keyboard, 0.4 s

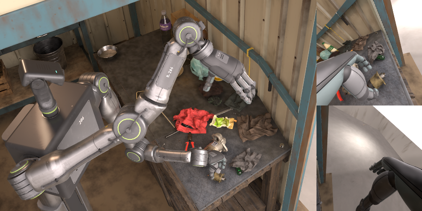R 112 851 913, 0 100 0, 94 0 -33, 114, tips 18 -13 147, 25 124 148, 5 125 149, -15 125 145, -33 123 122. L 88 1655 1190, 0 100 0, -63 0 -78, 66, tips 18 -14 148, 28 -98 149, 8 -98 149, -11 -48 78, -25 -46 71. Camera 1727, -9 70 71, 99 13 0

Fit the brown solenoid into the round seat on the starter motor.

L> e40
